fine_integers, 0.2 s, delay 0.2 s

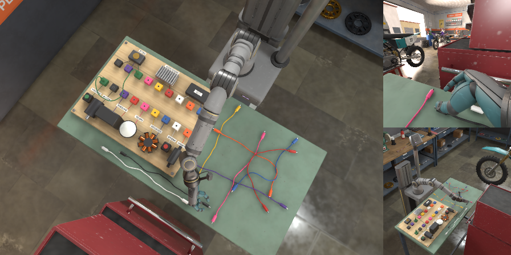R 697 201 52, -2 71 -70, 100 3 0, 17, tips 13 19 104, 13 59 105, 6 37 62. Base. Camera 685 124 1159, -20 -12 -97, -53 85 0
69699,20091,5170,-17302,-17750,-7236,1661,1273,1880,10426,1313,5930,10543,552,3672,6230,0,0,0

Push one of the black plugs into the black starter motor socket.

69648,20089,141,-17488,-17660,-7250,1634,1262,1900,10402,1312,5923,10541,548,3710,6174,-8,-8,-1
